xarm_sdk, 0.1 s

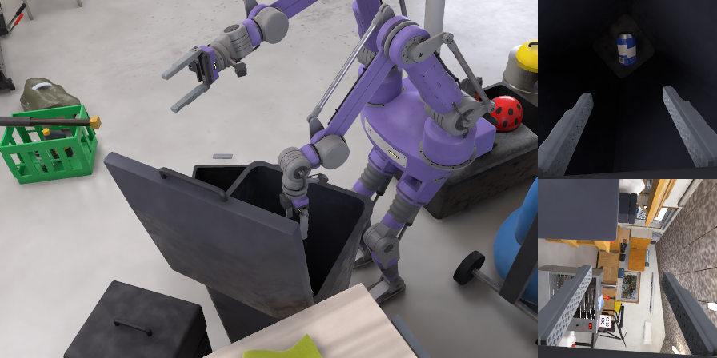R 696 45 1255, 87 48 -4, 3 1 100, 80. L 454 167 779, 0 0 -100, 0 100 0, 80. Camera 878 1007 1899, -27 -66 -70, -90 43 -6
right.set_servo_cartesian([695.6, 45.4, 1254.9, 92.0, -0.5, 118.9])
right.set_gripper_position(850)
left.set_servo_cartesian([453.7, 167.2, 779.3, 179.8, 0.0, -179.9])
left.set_gripper_position(845)

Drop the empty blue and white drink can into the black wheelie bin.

left.set_servo_cartesian([453.2, 167.0, 782.9, 179.8, 0.0, -179.9])
left.set_gripper_position(850)
